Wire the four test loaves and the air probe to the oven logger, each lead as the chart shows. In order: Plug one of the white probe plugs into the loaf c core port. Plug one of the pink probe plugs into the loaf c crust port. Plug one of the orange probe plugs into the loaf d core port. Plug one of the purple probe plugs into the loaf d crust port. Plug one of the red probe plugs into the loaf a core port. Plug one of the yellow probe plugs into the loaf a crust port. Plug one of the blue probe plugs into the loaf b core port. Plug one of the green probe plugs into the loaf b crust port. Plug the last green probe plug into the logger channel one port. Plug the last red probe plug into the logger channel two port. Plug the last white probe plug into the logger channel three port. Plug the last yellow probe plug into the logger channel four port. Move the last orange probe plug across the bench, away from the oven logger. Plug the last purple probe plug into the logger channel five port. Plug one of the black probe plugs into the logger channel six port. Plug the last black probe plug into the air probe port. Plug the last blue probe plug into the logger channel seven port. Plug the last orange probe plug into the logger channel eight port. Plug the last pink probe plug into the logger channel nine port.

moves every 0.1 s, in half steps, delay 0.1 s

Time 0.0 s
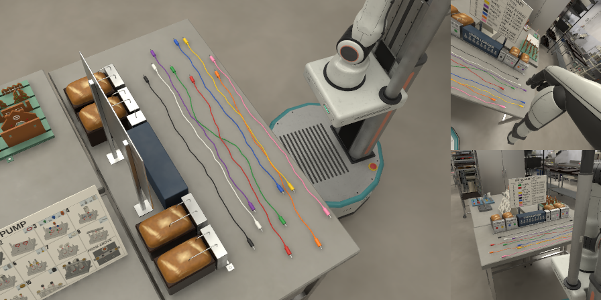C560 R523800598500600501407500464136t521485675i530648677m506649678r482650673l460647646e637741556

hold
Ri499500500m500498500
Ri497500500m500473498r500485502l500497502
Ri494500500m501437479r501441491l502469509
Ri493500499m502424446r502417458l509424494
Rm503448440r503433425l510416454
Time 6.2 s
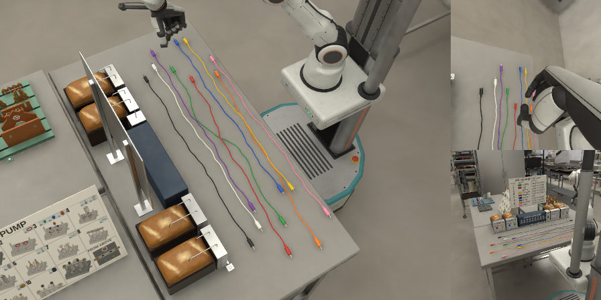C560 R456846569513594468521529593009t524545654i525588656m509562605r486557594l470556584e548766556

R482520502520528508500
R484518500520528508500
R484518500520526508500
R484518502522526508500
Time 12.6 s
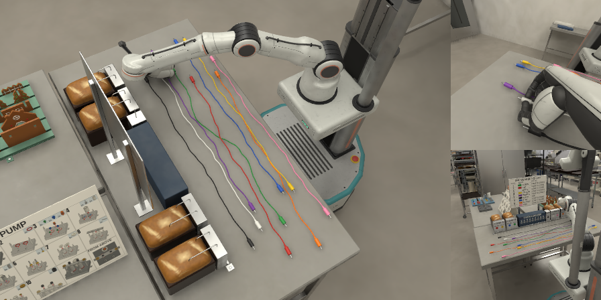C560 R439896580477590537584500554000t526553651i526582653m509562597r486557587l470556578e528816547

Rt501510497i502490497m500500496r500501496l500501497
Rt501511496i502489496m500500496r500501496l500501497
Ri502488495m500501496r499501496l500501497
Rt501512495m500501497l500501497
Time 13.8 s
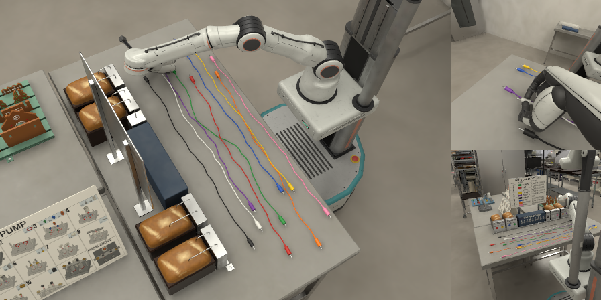C560 R440885577470591529576504565000t524553654i527581656m509565589r486561580l469560572e534803547

R519464464490468504500t502512494i502489494
R519476460490468504500t502513494i502488494
R519486460490468504500t502514493i502487493
R519492462490468504500t503515493i502486493
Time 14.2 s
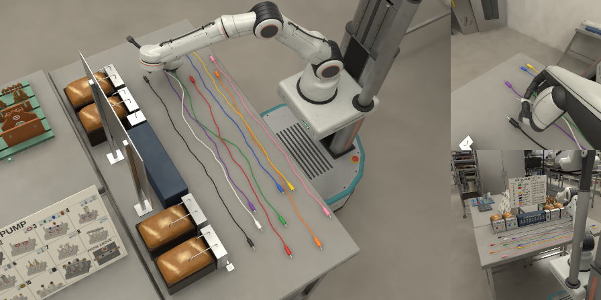C560 R443881567461591514557512581000t524553654i526580656m509565589r486561580l469560572e547788546

R519496464490468504500
R517496464488468504500
R517496466488468504500
R517496468488468506500
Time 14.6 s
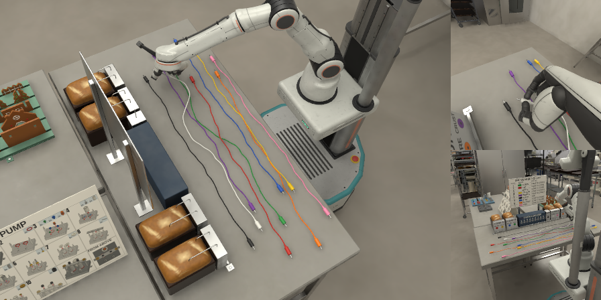C560 R446881559457590498537519591000t524553654i527580656m509565589r486561580l469560572e558778547

R515498468490468506500
R515498468490468504500
R515498468488468504500
R515496468488466504500
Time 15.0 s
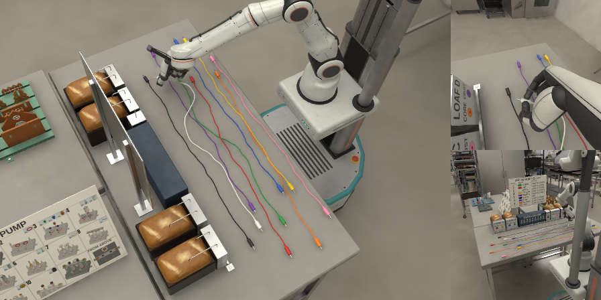C560 R448881551456588481513528595000t524553654i527580656m509565589r486561580l469560572e568772548

R515496466490466504500
R513498466490468504500
R513500464488468504500
R513500464488466504500
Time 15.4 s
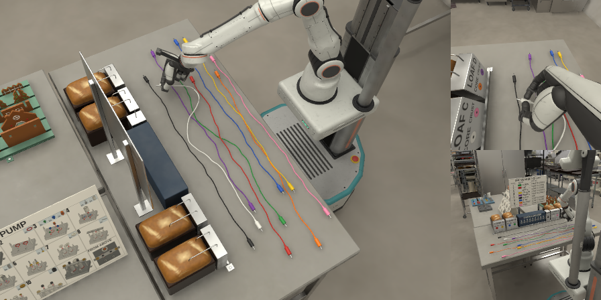C560 R452881540461584462485536592000t524553654i527580656m509565589r486561580l469560572e575769550

R511500460488466504500
R509500456488468504500
R501504452490468504500
R493508450490470504500
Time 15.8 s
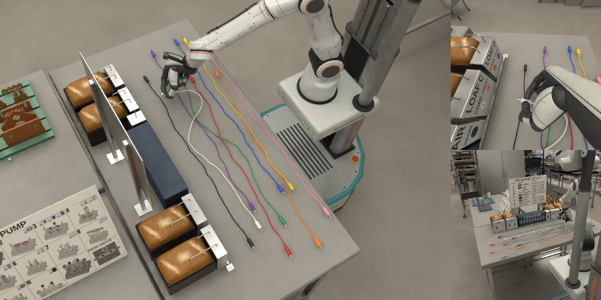C560 R453881531469580449465540584000t524553654i527580656m509565589r486561580l469560572e578767551

R483510458492478504500
R477510474494486502500
R484506488
hold
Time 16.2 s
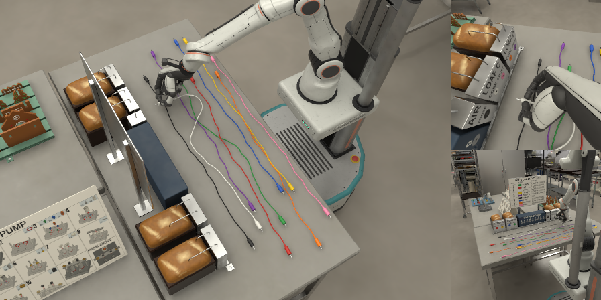C560 R449883524474577442455543578000t524553654i527580656m509565589r486561580l469560572e573769551

R500498502t503513494i502488494
Rt503509496i501493496m500500499r500501499l500500499
Rt502506497i500495497
Rl501500500
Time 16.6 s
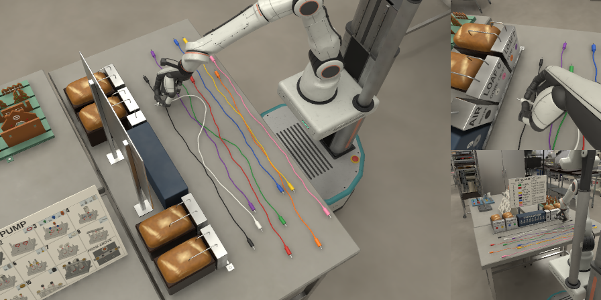C560 R449883524474577442455543578000t525553654i526580656m509565588r486562579l468560571e573769551

hold
Rm500500501
R498498498
R478496490504496492500
R460496483510494484500
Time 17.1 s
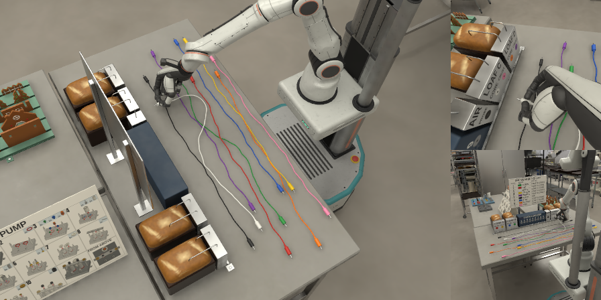C560 R449883523475577442455543578000t525553654i526580656m509564589r486562579l469560572e571770550

R452496477512494482500t501507497i501494498
R458496477510494486500t502509496i502492497
R466496483t502510495i502491495
R476498488t502512494i502489494
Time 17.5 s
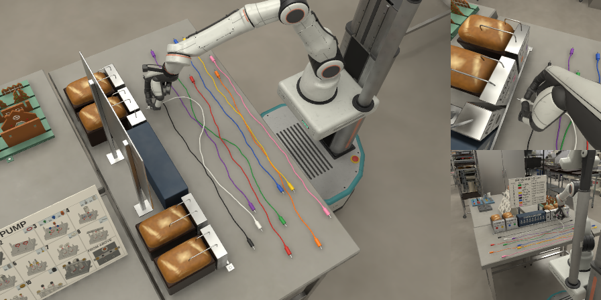C560 R438883519487584448457543579000t525553654i526580656m509565589r486562579l469560572e560777547

R484498490t502514493i502488493
R488496492t502513494i502489494
R492498494t501508496i501493496m500500499
R494498496t501506497i501494497
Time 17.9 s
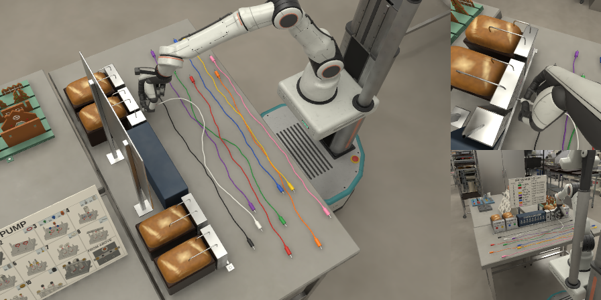C560 R435883517487584447456543579000t525554654i526580656m509565589r486562579l469560572e557779546

R494498496
R494498496
R492498494t502508496i501493496m500500501
R492498494t502510496i501492496
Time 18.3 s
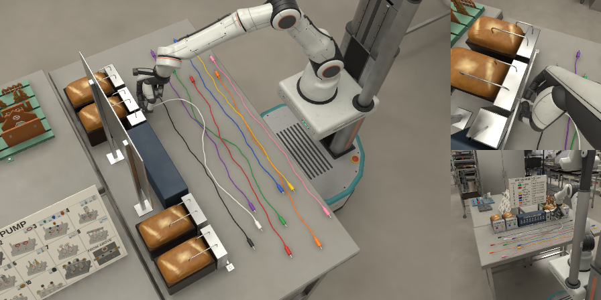C560 R434883516486584447457543579000t524553654i526580656m509565588r486562579l469560572e556780545

Rt503511495i502490495
Rt503513494i502489494
Rt503514493i502487493
Rt503515493
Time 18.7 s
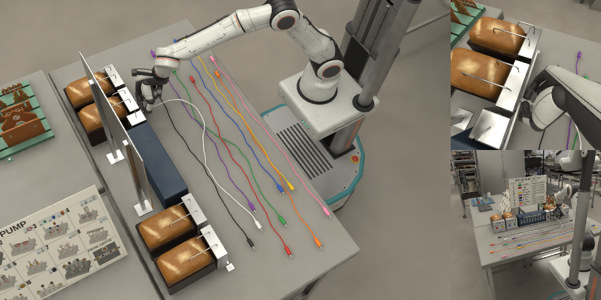C560 R433883516486584447456543579000t524554654i526580656m509565589r486562579l469560572e556780545

Rt502511495i502490495
R500498500t501504498i501496498
R504498502t500499500i500501500
R512502506498502502500t500498500
R522504512496506506500t500498500i500502500
R524506514496506508500t500497500i500503500
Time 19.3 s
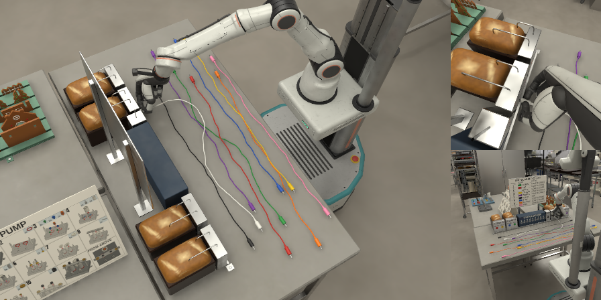C560 R435884516485583447457543579000t524552654i526582656m509565589r486562579l469560572e558778546

R522506510496506508500t500495500i499505500m500499502r500499502l500499502
R514504506t500495500m500499508
Rm500499508r500498506l501497507
Rt500499500m500500509r500497510l501498504
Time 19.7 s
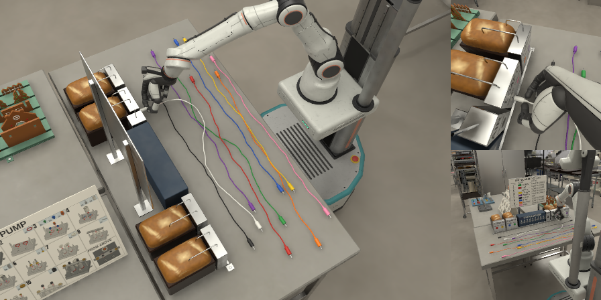C560 R438885518479581445458543580008t524546654i525587656m509563596r486560582l469558575e561776547

Rm500501505l501498508
Rm500500503r499501504
Rm500500503r500500503l501499505
Rt500503500i500498500m500498505r500499503l501500503
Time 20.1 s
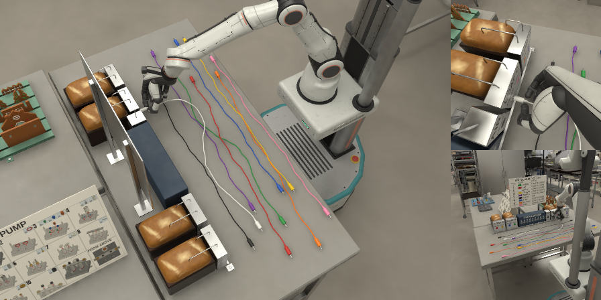C560 R438885518479581445458543580008t524546654i525587656m509563601r486559591l469556582e561776547

Rt500505500i500495500
hold
Rt500503500i501495500
Rt500502500i501495500
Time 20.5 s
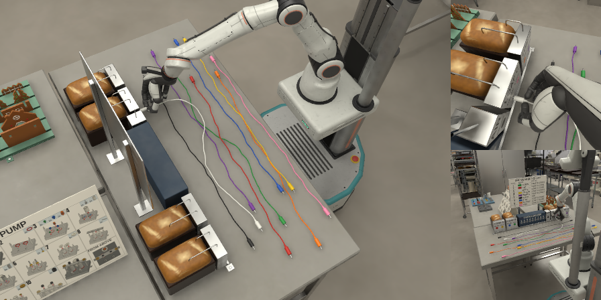C560 R438885518479581445458543580000t524551654i526582657m509561605r486558593l470556585e561776547

Rt500502500i501495500
Rt500503500i500495500
Rt500499500i500499500
Rt501503498i501496497m500500498r500500499l500500498
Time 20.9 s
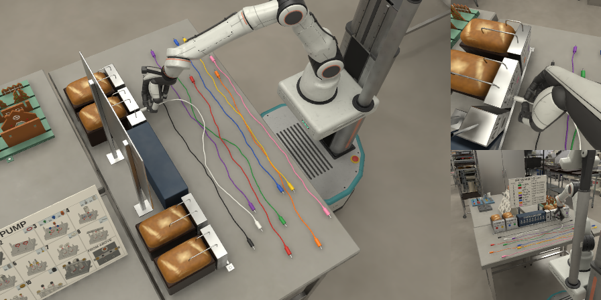C560 R438885518479581445458543580000t524552655i526578657m509561605r486558593l470556585e561776547

Rt501506497i501494496m500499495r500500496l501500496
Rr500500496
R498496498t501506498i501494498m500500495r500500496l501501496
R496496496m500500495r500500496l501501496
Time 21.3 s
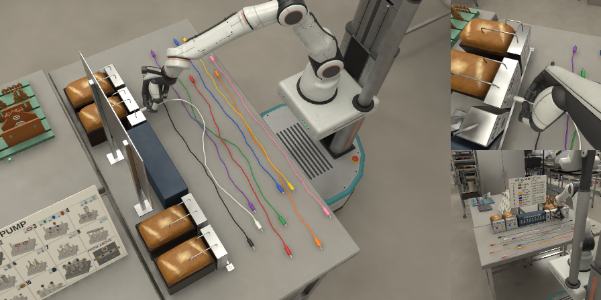C560 R438885518479581445458543580000t524553654i526577656m509561600r486557589l470556580e561776547

R494496496t501507497i501494497m500500495r500501496
R492496494t501508496i501492496m500500496r500501496l500501497
R488496492t502509496m500500496r500501496l500501497
R486496490i502491496m500501497r499501496l500501497
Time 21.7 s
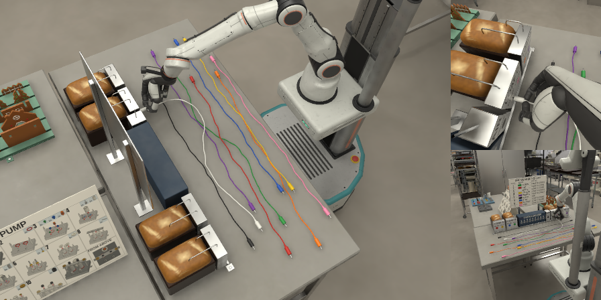C560 R437885518479581446458543580000t523553654i526577656m510561594r486558584l470558576e560777547

R486494488t503510496l500501498
R484494486i502490495m500502499r499502498
R490496490t503511495
R500498496t503512495i502489495
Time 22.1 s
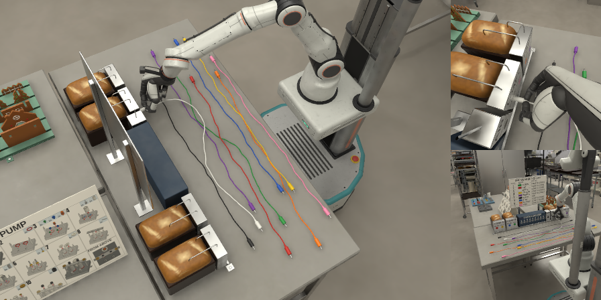C560 R436884517479581445458543580000t523554654i526577655m510563592r485560581l469559574e560777546

R504498500t503512494i502488494
R504498500
R504498500t503514493i503487493m500501499l500500499
Rt502511495i502490495m500501498r500501499
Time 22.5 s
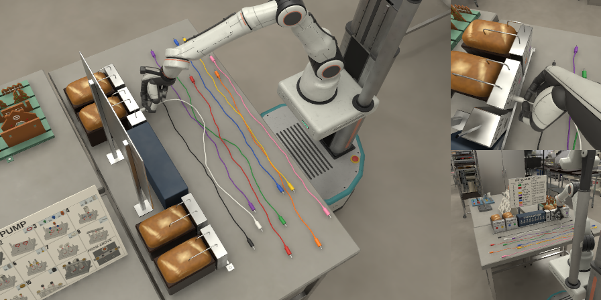C560 R437884517479581445458543580000t524554654i526576656m510563591r485560581l469559574e561777546

Rt501509496i501491496r500501498l500501499
Rt501510495i501490495
Rt501509496m500500499r500501499
Rt501507497i501493497l501500499
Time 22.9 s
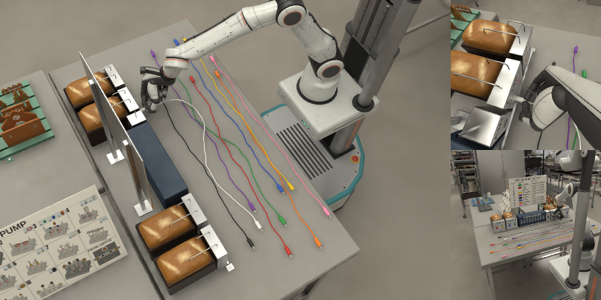C560 R437884517479581445458543580000t525554655i527576656m510564589r486561580l468560572e561777546

Rt500506497i500494497
Rt500503497i500498498m499499503r500499502l501499502
Rt500496500i499506500m499498510r500497509l501498504
Rt500491501i498511500m499500510r500497508l501497510
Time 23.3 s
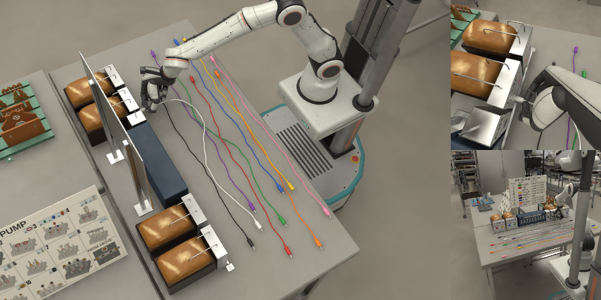C560 R437884517479581445458543580000t524552654i526580656m509562596r486559585l469558575e561777546

Rt500491502i498511501m500499506r500498510l501498506
Rt500495500m500500503r500499507l500499503
Ri500502500m500500503r500500503l500500502
Rm500500503r500500502
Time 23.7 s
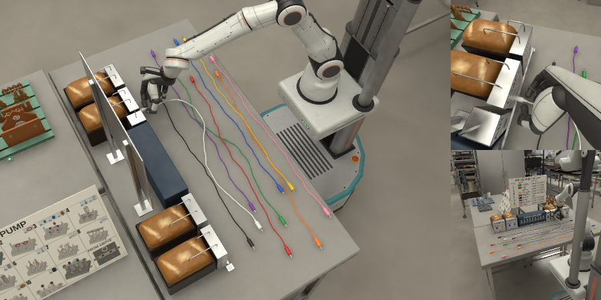C560 R437884517479581445458543580010t524545655i525589657m509562600r486557593l469556581e561777547

Rm500500503l501500502
Rm500500503l501500502
Rm500500503
Rl500499502
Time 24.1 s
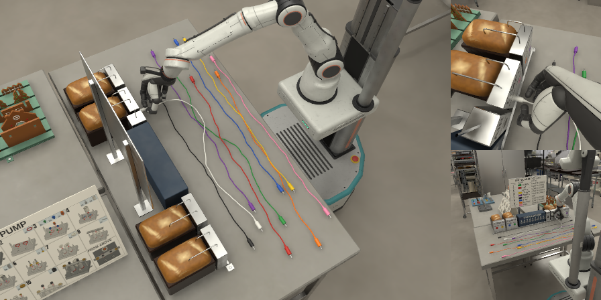C560 R437884517479581445458543580009t524545655i525589657m509562605r486557594l470555584e561777547

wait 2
R504482512
R509466526500502500500
R525460544502508500500
R539468553504516498500
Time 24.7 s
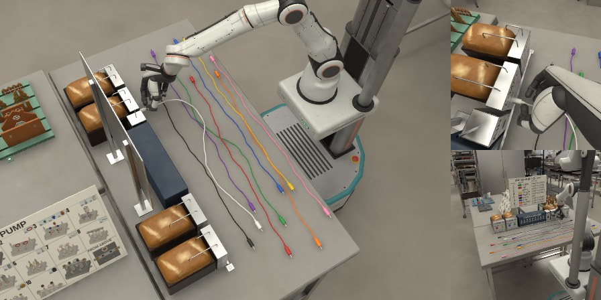C560 R439879523478582447460542581009t524545655i525589657m509562605r486557594l469555585e565774549

R549480555506524498500
R555492555510532496500
R553500549512534496500
R549504543512534496500
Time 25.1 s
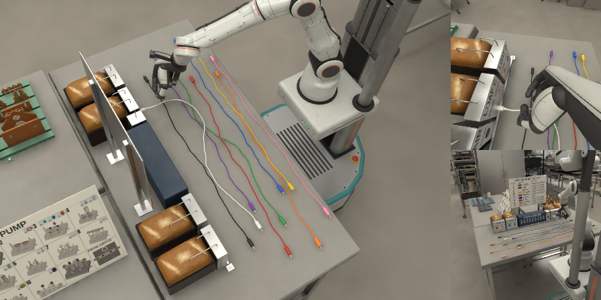C560 R450876535468585457479538590009t524545655i525589657m509562605r486557594l469555585e574769550

R545506539512534494500
R545504537512536494500
R543502535512536494500
R541504533510534496500
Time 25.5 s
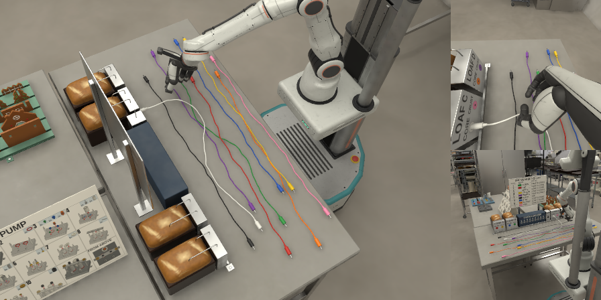C560 R458877543462588471502532595009t524545655i525589657m509562605r486557594l469555585e577768550

R539506533510534496500
R537506533512534494500
R537506531512536494500
R537506531510536494500
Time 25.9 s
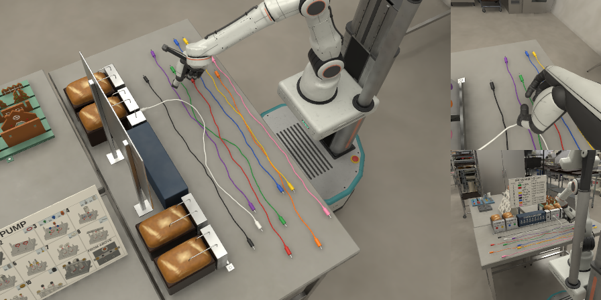C560 R467879552459591490530524592009t524545655i525589657m509562605r486557594l469555585e577768549

R537504531510536496500
R535504533512534496500
R537504533512534494500
R537506533512536494500
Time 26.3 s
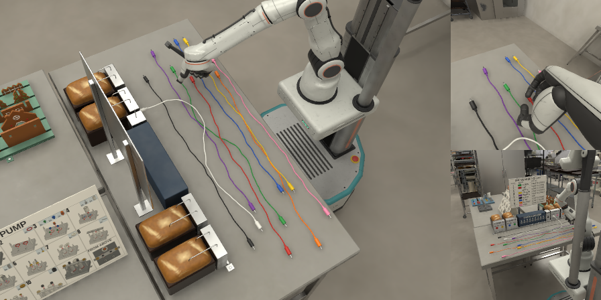C560 R475879560462592507554516583009t524545655i525589657m509562605r486557594l469555585e574769548

R537506533510536496500
R537506535510534496500
R539506539512534496500
R541506541512536496500
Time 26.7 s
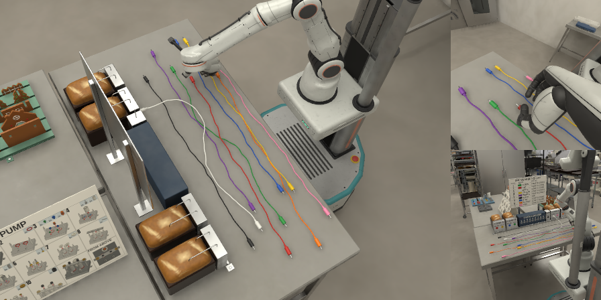C560 R483881569468592523574509567009t524545655i525589657m509562605r486557594l469555585e570771548

R543506545510536494500
R545508547510534494500
R547512549510532496500
R545518545508526498500
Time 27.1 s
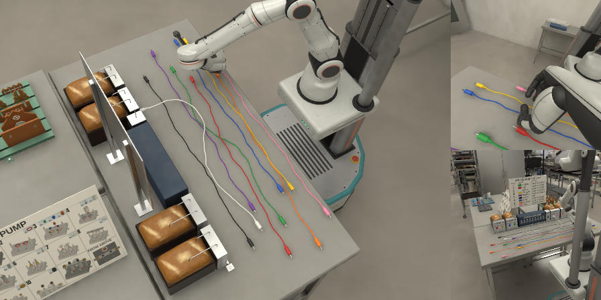C560 R493883580478591536589503546009t524545655i525589657m509562605r486557594l469555585e567772550

R535526535506516498500
R520528520
R508516506
hold
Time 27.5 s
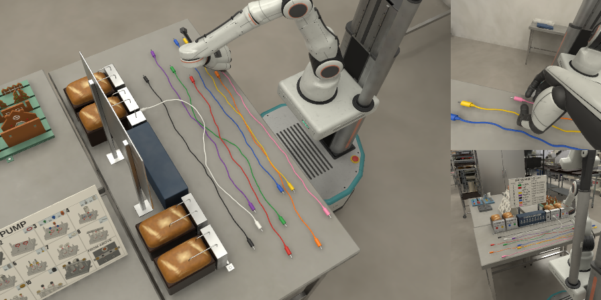C560 R498888585482590540592501540009t524545655i525589657m509562605r486557594l469555585e565773552

R502498500
hold
R502500502t500502500i500498500
R502504514500494500500t500502499i500498499r500500499l501500499
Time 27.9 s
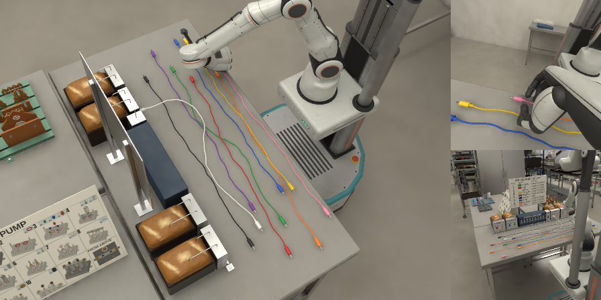C560 R498888585482590540591501540008t524546655i525588657m509562605r486557594l469555585e565773552

R505510528500486498500t500502500i500498500l501500500
R505516532500484500500t500502499i500498499l500500499
R505520528500486500500t501505498i501495498m500500496r500501496l500501497
R504522518t500499500i500499500m500500501r499500500l500501500
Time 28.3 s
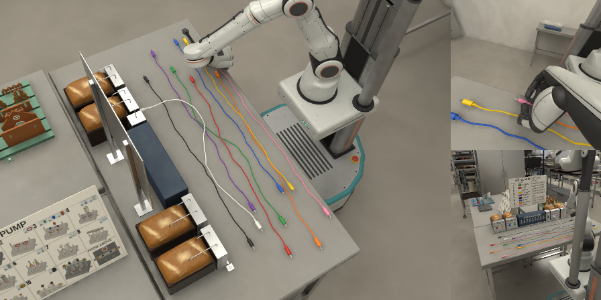C560 R499892592478590538587500550003t525549653i526585655m509562603r486558591l470556583e567772553

R502520508t500502500i500497500m500500499r500500499l501500499
R496514498t499497501i499502501m500500503r500500502l500500502
R494508494
R494508496t500498501
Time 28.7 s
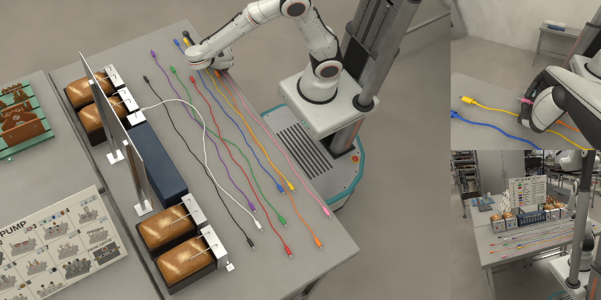C560 R498895592478590538587500550003t524549654i525585656m509561604r486557592l470556583e565773553

R494514496
hold
hold
hold
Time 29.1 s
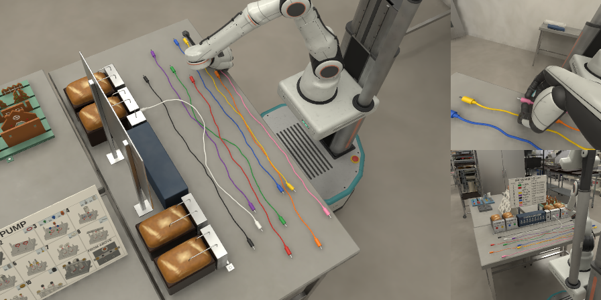C560 R497896591477590537587501550003t525549653i525585655m509561605r486557593l469556584e565773553

R496514496
R506508504
R504512504t498497502i500502502
R504514502t497496503i499502503
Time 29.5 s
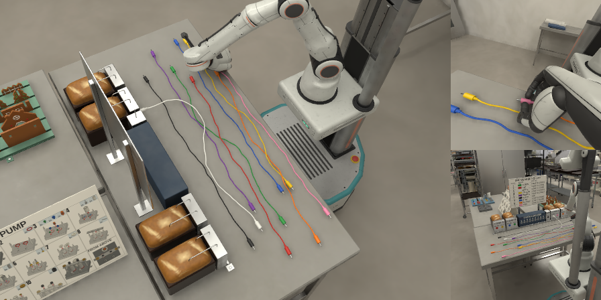C560 R497896591478590538587501550003t526550653i526586655m509561606r486557593l469556584e563774553

R502518502t497495503
hold
Rt496493503i499501504
Rt496493504
Rt495492504
R502520504t496494504i498502504
Rt498502502i500497502
hold
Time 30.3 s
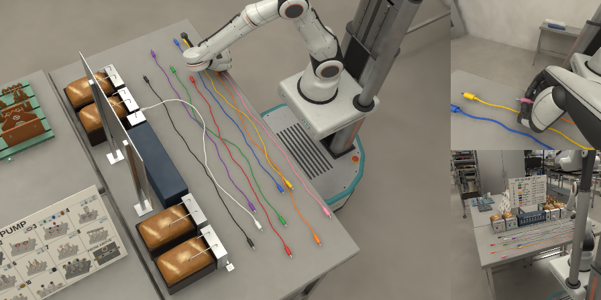C560 R496896591478590538587501550003t526550653i526586655m509561606r486557593l469556584e563775553

Rt499503501
Rt498497501i499502501
Rt499502499i500496499m500500498r500500498l501500499
Rt499508497i501491497m500499495r500500496l501501496
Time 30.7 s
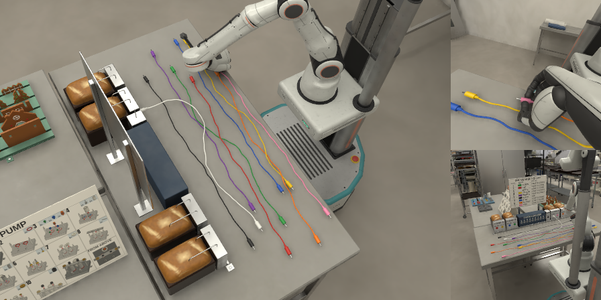C560 R496896590477590538586501550000t526552652i526584654m509561606r486557593l469556584e562775552

Rt500512496i502487496r500500496
Rm500500495r500500496l501501496
R508514508m500500495r500500496l501501497
R508512508m500500495r500501496l501501497
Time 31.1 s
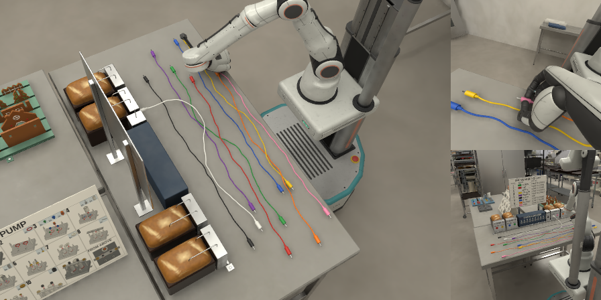C560 R496897590477590537587501550000t527553652i527581653m509561598r486557587l470557579e562775552

R508506508t499511496m500500496r500501496l500501497
R508502508t499512496i501489496m500500496r500501496l500501497
R508494508m500500496r499501496l500501497
R508484508
